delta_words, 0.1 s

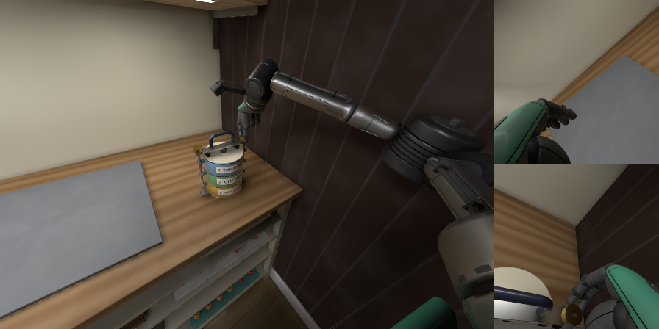R 5 264 525, 0 100 0, -18 0 98, 20, tips 15 29 124, 24 64 125, 6 64 125, -10 40 60, -21 40 55. L -438 149 117, 0 100 0, 52 0 -85, 96, tips 15 12 123, 21 -106 124, 4 -106 125, -13 -107 122, -28 -104 102. Base. Camera 462, 3 59 81, 100 -5 0

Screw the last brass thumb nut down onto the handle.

R right 1 up 1 away 1 cw 24 close 15t501512497i499494498m500495498r500501497l500501498 L right 0 tipaway 0 B500500500
